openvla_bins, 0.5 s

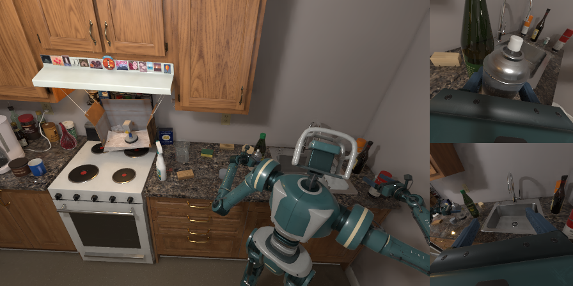R 827 181 1194, -27 -40 88, 96 -10 26, 100. L 287 108 1556, 76 2 65, 55 53 -65, 66. Base. Camera 2058, 6 -82 -56

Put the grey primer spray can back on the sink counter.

128 128 128 128 128 128 233 80 120 166 133 70 85 131 128 128 128
